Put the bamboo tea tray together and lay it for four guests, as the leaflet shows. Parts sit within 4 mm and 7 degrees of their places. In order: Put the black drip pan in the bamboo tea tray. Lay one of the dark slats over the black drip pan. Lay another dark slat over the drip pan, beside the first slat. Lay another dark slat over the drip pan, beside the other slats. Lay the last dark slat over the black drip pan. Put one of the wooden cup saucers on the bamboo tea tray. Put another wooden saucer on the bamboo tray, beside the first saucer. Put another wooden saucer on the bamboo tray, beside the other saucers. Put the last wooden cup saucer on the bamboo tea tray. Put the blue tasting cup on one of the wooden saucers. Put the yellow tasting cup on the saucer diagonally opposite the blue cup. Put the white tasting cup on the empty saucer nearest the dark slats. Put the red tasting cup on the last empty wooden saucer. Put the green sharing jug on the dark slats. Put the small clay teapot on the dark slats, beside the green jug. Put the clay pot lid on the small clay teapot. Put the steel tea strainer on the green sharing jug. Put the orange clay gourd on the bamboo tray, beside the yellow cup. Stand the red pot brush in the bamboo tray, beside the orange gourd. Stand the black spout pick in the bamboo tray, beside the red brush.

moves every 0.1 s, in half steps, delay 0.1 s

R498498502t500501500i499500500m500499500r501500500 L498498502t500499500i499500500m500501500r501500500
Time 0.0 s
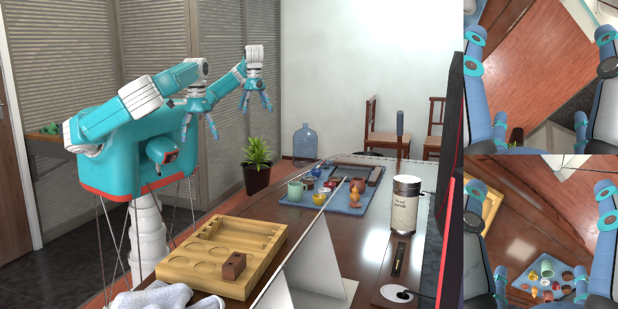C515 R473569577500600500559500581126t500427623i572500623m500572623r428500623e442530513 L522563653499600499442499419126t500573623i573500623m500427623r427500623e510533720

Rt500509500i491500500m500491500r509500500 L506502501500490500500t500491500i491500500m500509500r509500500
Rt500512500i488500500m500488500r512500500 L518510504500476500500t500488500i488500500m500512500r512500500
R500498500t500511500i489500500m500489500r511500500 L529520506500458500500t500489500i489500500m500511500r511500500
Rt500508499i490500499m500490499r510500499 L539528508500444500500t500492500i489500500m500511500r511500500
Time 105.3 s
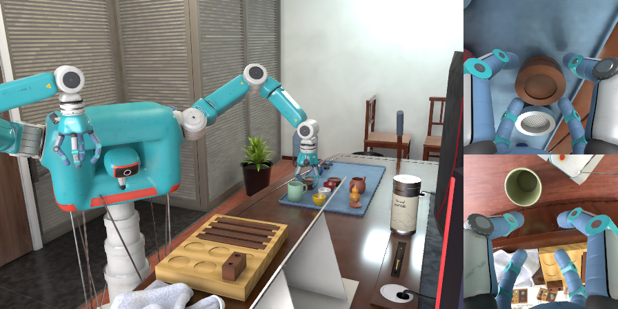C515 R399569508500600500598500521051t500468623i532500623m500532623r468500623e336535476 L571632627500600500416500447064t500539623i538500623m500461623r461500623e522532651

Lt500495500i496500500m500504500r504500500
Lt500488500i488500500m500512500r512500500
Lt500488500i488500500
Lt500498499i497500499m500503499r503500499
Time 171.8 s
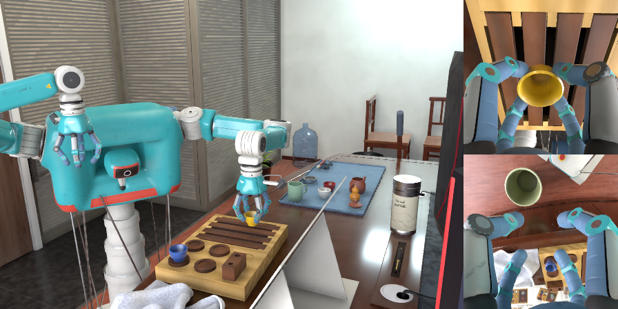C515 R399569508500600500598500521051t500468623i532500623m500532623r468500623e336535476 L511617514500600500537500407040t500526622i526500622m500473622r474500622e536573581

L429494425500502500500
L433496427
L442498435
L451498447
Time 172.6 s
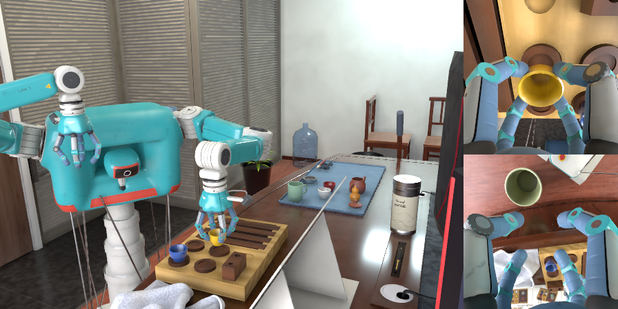C515 R399569508500600500598500521051t500468623i532500623m500532623r468500623e336535476 L489618489500600500537500407040t500526622i526500622m500473622r474500622e518574554

hold
hold
hold
L502500502
L504506501
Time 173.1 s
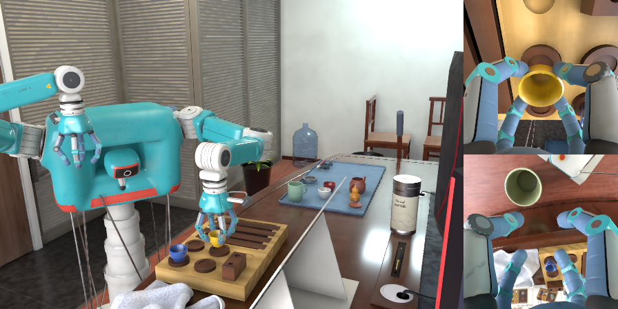C515 R399569508500600500598500521051t500468623i532500623m500532623r468500623e336535476 L489618489500600500537500407040t500526622i526500622m500473622r474500622e518574554

L504508499
L502508498
L500508500
L500508502
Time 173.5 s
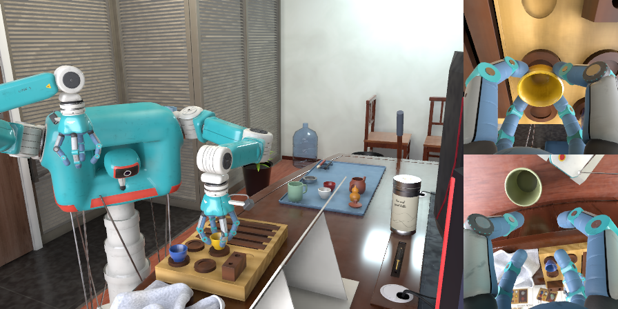C515 R399569507500600500598500521051t500468623i532500623m500532623r468500623e336535476 L490621489500600500537500407040t500526622i526500622m500473622r474500622e518575554

hold
Lt500491497i488500496m500514495r513500496
Lt500497499i496500499m500505499r505500499
Lt500501500i501500500m500499500r499500500
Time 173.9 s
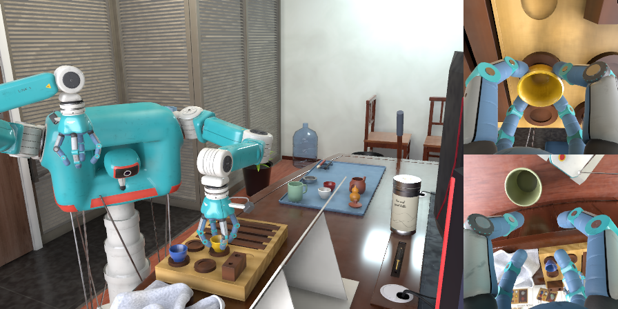C515 R399569508500600500598500521051t500468623i532500623m500532623r468500623e336535476 L490622489500600500536500407041t500527623i527500622m500473623r473500623e518576555

Lt500502500i502500500m500498500r498500500
Lt500503500i503500500m500497500r497500500
Lt500504500i504500500m500496500r496500500
Lt500507500i507500500m500494500r493500500
hold
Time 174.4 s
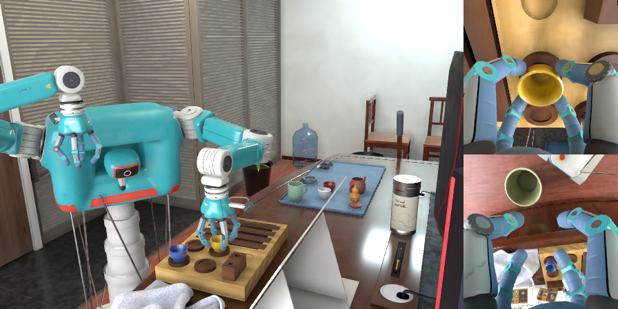C515 R399569508500600500598500521051t500468623i532500623m500532623r468500623e336535476 L490622489500600500537500407049t500531623i531500623m500469623r470500623e518576555

hold
Lm500498500
hold
hold
L500484502
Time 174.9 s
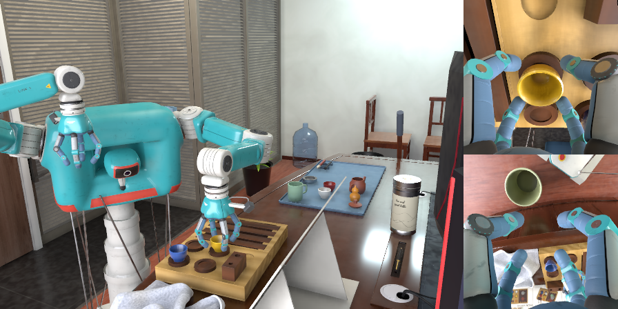C515 R399569508500600500598500521051t500468623i532500623m500532623r468500623e336535476 L490622489500600500537500407058t500536623i536500623m500464623r464500623e518576555

L501470504
L511458516
L526456534
L546470556
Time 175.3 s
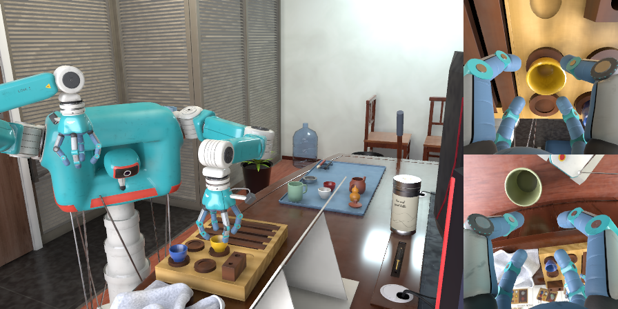C515 R399569507500600500598500521051t500468623i532500623m500532623r468500623e336535476 L493614492500600500537500407058t500536623i536500623m500464623r464500623e521572557

L562488578
L570498586500498500500
L569500585
L567500585
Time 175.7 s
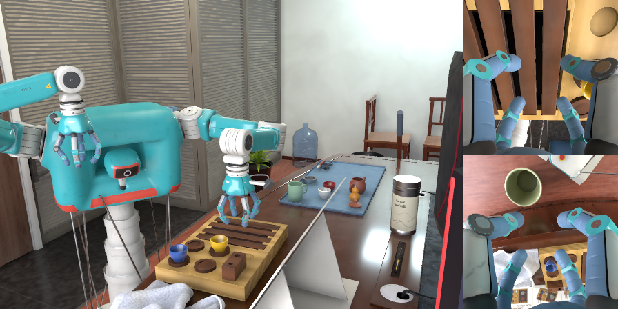C515 R399569508500600500598500521051t500468623i532500623m500532623r468500623e336535476 L507613510500600500537500407059t500536623i536500623m500464623r464500623e534571576

L569500585
L570500586502498502500
L569500585
L569500585500498500500
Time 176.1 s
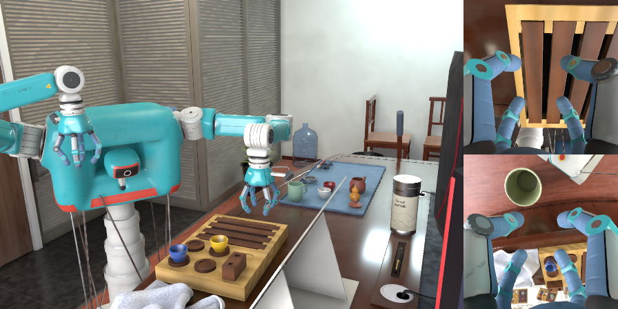C515 R399569508500600500598500521051t500468623i532500623m500532623r468500623e336535476 L521614526500600500538500408059t500536623i536500623m500464623r464500623e540569592

L569500585
L569500585
L569500585500498500500
L570502586
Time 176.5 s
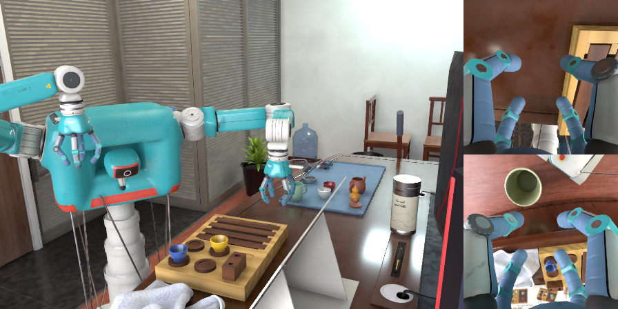C515 R399569508500600500598500521051t500468623i532500623m500532623r468500623e336535476 L538614547500600500539500408059t500536623i536500623m500464623r464500623e541561619

L569502585
L568500587
L568500587500498500500
L569500585
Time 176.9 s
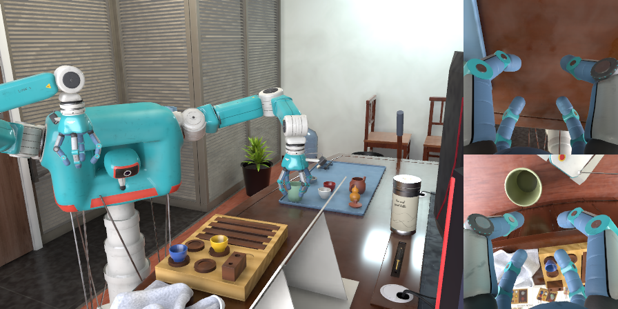C515 R399569508500600500598500521051t500468623i532500623m500532623r468500623e336535476 L553615566500600500540500408059t500536623i536500623m500464623r464500623e536549635

L569502585500498500500
L570502586
L568502587
L567508585
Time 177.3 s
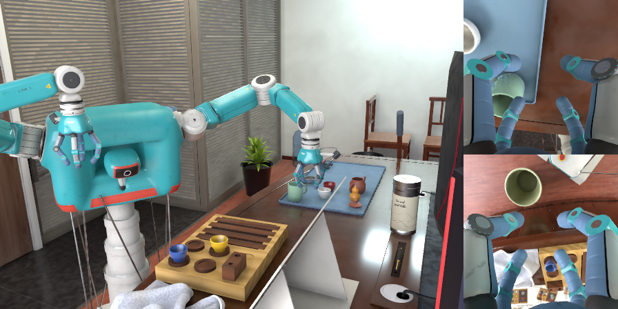C515 R399569508500600500598500521051t500468623i532500623m500532623r468500623e336535476 L568616584500600500541500409059t500536623i536500623m500464623r464500623e531540641

L565516582500498500500
L559522573
L547522560
L525520536
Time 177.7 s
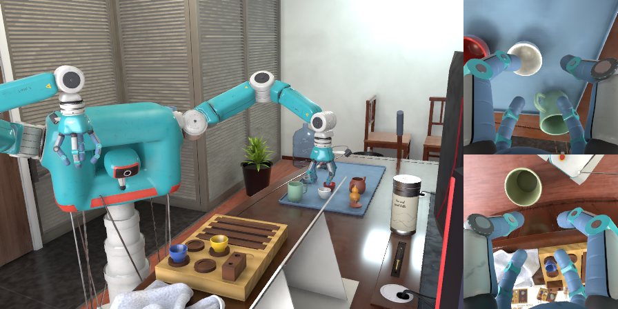C515 R399569508500600500598500521051t500468623i532500623m500532623r468500623e336535476 L581620600500600500542500409059t500536623i536500623m500464623r464500623e530540642

L509516514
L502508502
hold
hold
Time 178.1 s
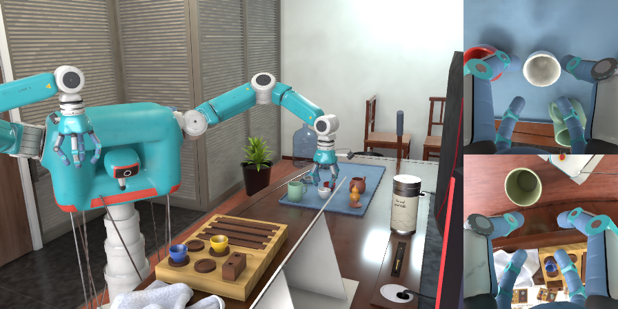C515 R399569508500600500598500521051t500468623i532500623m500532623r468500623e336535476 L583623601500600500542500409059t500536623i536500623m500464623r464500623e531541642

hold
L500508500
L502518498
L502526498
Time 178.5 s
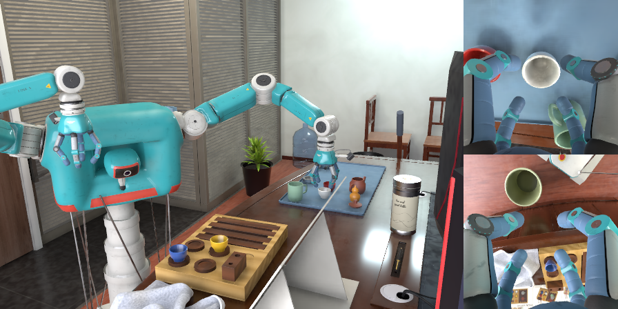C515 R399569508500600500598500521051t500468623i532500623m500532623r468500623e336535476 L583625601500600500541500409059t500536623i536500623m500464623r464500623e531542642

L500530500
L498524502500500498500
L500516502
hold
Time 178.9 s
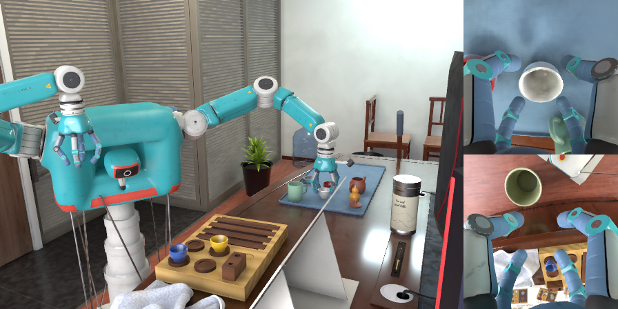C515 R399569508500600500598500521051t500468623i532500623m500532623r468500623e336535476 L583631601501600500542500409059t500536623i536500623m500464623r464500623e532545641

hold
Lt500496500i497500500m500504500r504500500
Lt500489500i489500500m500512500r511500500
Lt500489500r511500500
Lt500495500i494500500m500505500r505500500
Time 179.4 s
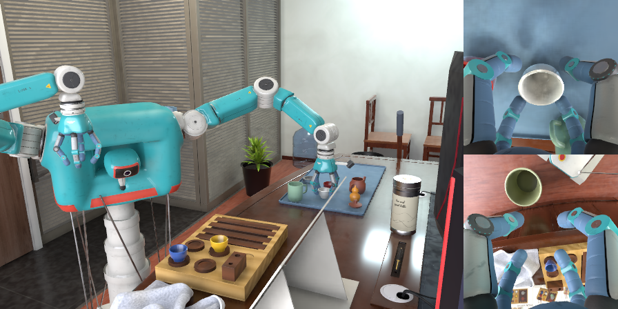C515 R399569508500600500598500521051t500468623i532500623m500532623r468500623e336535476 L583631601501600500542500409046t500529623i531500623m500470623r470500623e532545641

Lt500497498i495500498m500506497r506500498
Lt500492496i489500495m500514494r513500494
Lt500487495i483500493m500520492r519500492
Lm500518493
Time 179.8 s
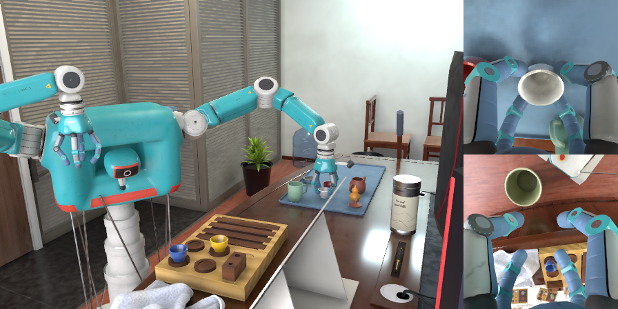C515 R399569508500600500598500521051t500468623i532500623m500532623r468500623e336535476 L583631601501600500542500409041t500527622i526500622m500473622r473500622e532545641

Li485500494r517500493
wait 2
L498488502
L493476496
L480474467
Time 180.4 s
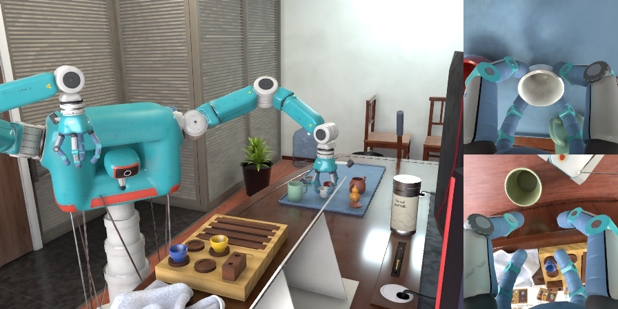C515 R399569508500600500598500521051t500468623i532500623m500532623r468500623e336535476 L582629601501600500541500409040t500527622i526500622m500473622r473500622e532543641

L466478436
L455482418
L449480410500502502500
L445480407
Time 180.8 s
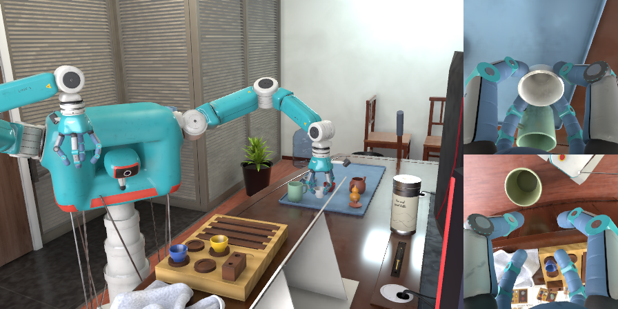C515 R399569508500600500598500521051t500468623i532500623m500532623r468500623e336535476 L573625584500600500541500409040t500527622i526500622m500473622r473500622e534546639

L443482409
L438484412e522534462
L436484414500502500500e521534455
L434484413e520536449
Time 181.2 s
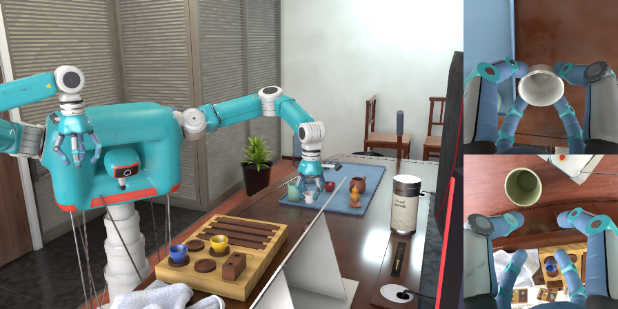C515 R399569508500600500598500521051t500468623i532500623m500532623r468500623e336534476 L560622564500600500540500408040t500527622i526500622m500473622r473500622e538554631

L431484417e517536444
L429482418
L426484422500502500500
L424482423
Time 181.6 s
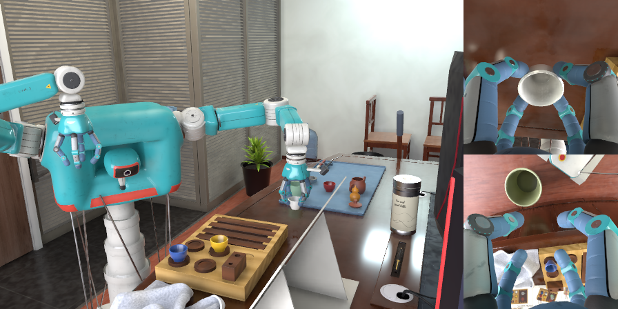C515 R399569508500600500598500521051t500468623i532500623m500532623r468500623e336535476 L545619546500600500539500408040t500527622i526500622m500473622r473500622e542562618

L421482425
L421482427
L419484429500502500500
L416484432
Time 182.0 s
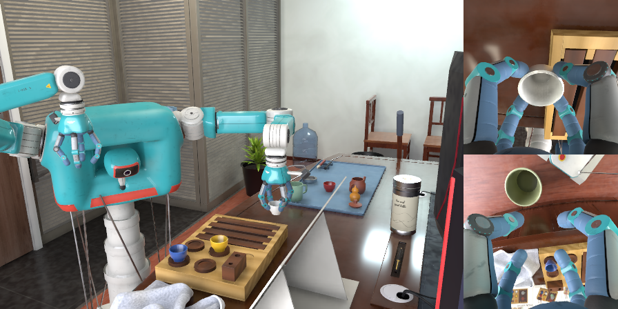C515 R399569508500600500598500521051t500468623i532500623m500532623r468500623e336535476 L527616530500600500539500408040t500527622i526500622m500473622r473500622e541568600

L413484436
L413482438
L412482439498502500500
L409484443
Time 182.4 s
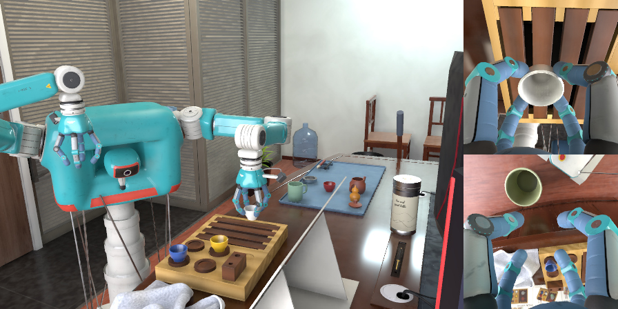C515 R399569508500600500598500521051t500468623i532500623m500532623r468500623e336535476 L508613516500600500538500408040t500527622i526500622m500473622r473500622e536570581

L407482445500502500500
L405482446e453480417
L404486450e452472425
L405492454498502500500e447484430
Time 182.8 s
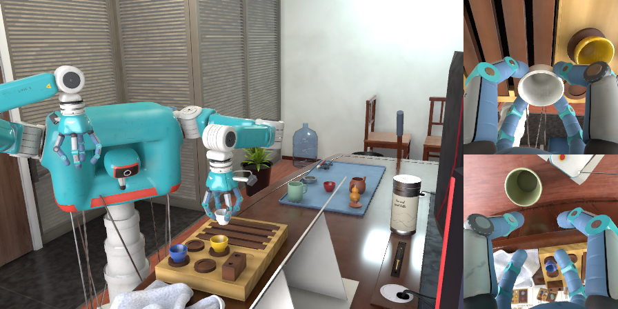C515 R399569507500600500598500521051t500468623i532500623m500532623r468500623e336535476 L488610504500600501537500407040t500527622i526500622m500473622r473500622e526567563

L410504459
L436522473
L464540485
L485536495
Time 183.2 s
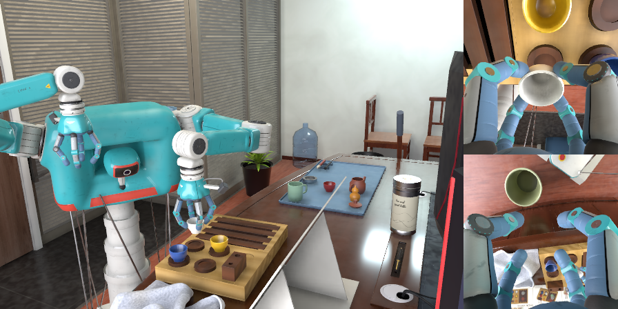C515 R399569507500600500598500521051t500468623i532500623m500532623r468500623e336535476 L473615497500600500537500407040t500527622i526500622m500473622r473500622e517569553

L494524501
Lt500488495i486501495m499517493r517501493
L500500502i486501495m499517493r517501493
Li486501495m499517493r517501493
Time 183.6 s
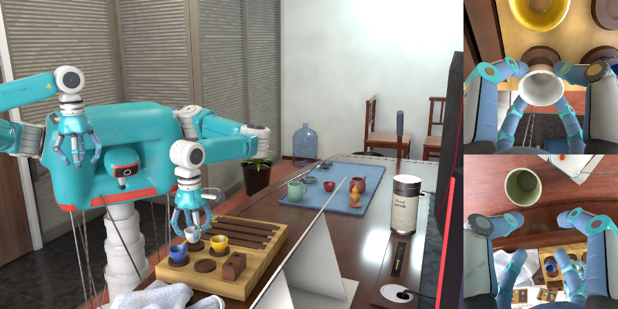C515 R399569508500600500598500521051t500468623i532500623m500532623r468500623e336534476 L473618497500600500537500407040t500526622i526500622m500473622r473500622e516571553

Li486501495m499518493r517501493
Li486501495m499518493r517501493
L500500500i486501495m498518493r517501493
L502506500i486501495m498517493r517501493
L502510500i486501495m498517493r517501493
L502508502i486501495m498518493r517501493
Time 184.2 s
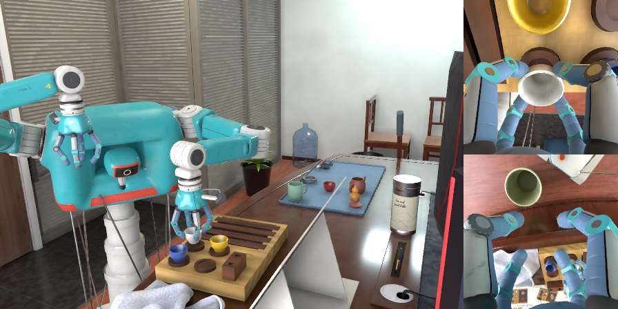C515 R399569507500600500598500521051t500468623i532500623m500532623r468500623e336534476 L473620496500600500537500407040t500526622i526500622m500473622r473500622e517572553

L500508502i486501495m498518493r517501493
L500506502i486501495m498517493r517501493
Li486501495m498517493r517501493
Lt500494498i493500498m499508497r508500497
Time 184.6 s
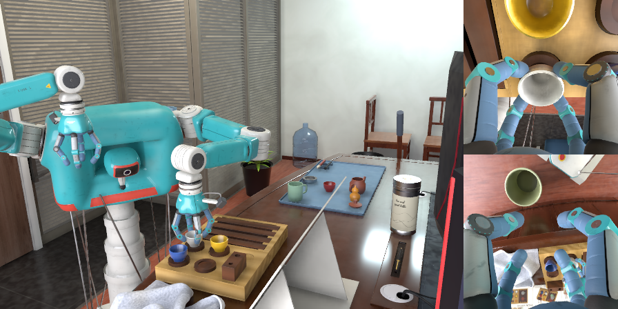C515 R399569507500600500598500521051t500468623i532500623m500532623r468500623e336534476 L473622496500600500537500407040t500526622i526500622m500473622r473500622e517573553

Lt500501500i500500501m500500501r500500501
Lt500502500i502500500m500499500r498500500
Lt500503500i503500500m500497500r497500500
Lt500503500i504500500m500497500r497500500
Lt500506500i506500500m500494500r494500500
Li506500500
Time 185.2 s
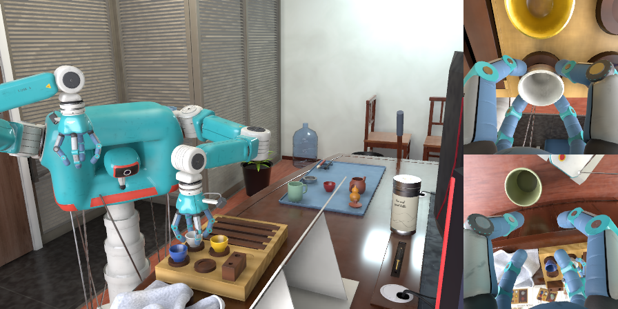C515 R399569507500600500598500521051t500468623i532500623m500532623r468500623e336534476 L473622496500600500537500407048t500531622i530500622m500469623r470500623e517573553

Lt500504500m500495500r495500500
Li503500500
Lt500501501i502500501
hold
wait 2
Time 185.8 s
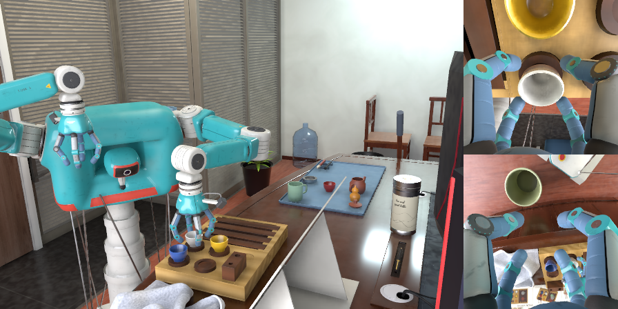C515 R399569508500600500598500521051t500468623i532500623m500532623r468500623e336534476 L473622496500600500537500407059t500536623i536500623m500464623r464500623e517573553

L500484502
L504470503
L516458511
L532456525
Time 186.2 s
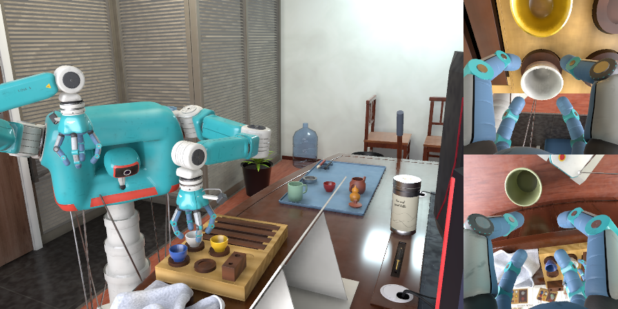C515 R399569507500600500598500521051t500468623i532500623m500532623r468500623e336534476 L474618497500600500537500407059t500536623i536500623m500464623r464500623e517571553

L557470542
L578486559502502500500
L587496566
L586498568
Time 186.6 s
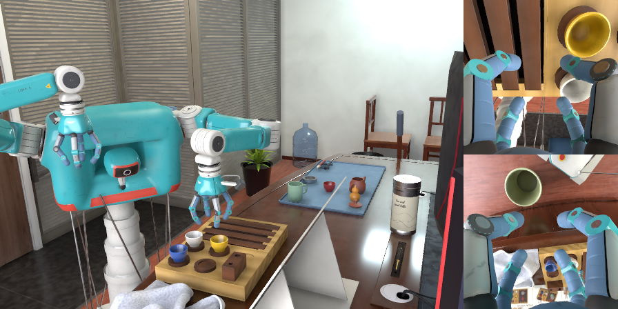C515 R399569508500600500598500521051t500468623i532500623m500532623r468500623e336535476 L490613509500600500536500407059t500536623i536500623m500464623r464500623e529568568

L584498568500502500500
L584500568
L582500570
L581500571
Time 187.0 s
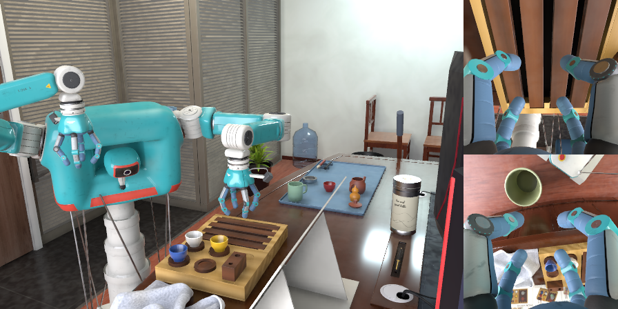C515 R399569508500600500598500521051t500468623i532500623m500532623r468500623e336535476 L509613524500600500535500406059t500536623i536500623m500464623r464500623e539566588

L581500571500502500500
L579502573
L579502575
L577500575
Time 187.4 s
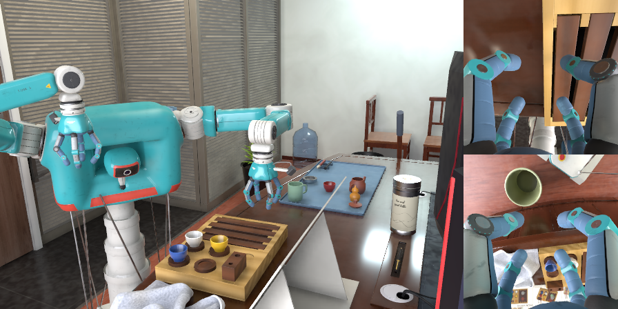C515 R399569508500600500598500521051t500468623i532500623m500532623r468500623e336535476 L526614539500600500534500406059t500536623i536500623m500464623r464500623e542561610

L576500577500502500500
L576500579
L576500579
L574500580
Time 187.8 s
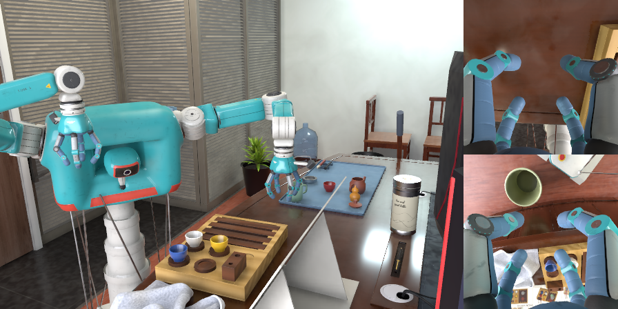C515 R399569508500600500598500521051t500468623i532500623m500532623r468500623e336534476 L543614556500600500533500406059t500536623i536500623m500464623r464500623e539553628

L573502582502502500500
L571502584
L569502583500502500500
L569500585
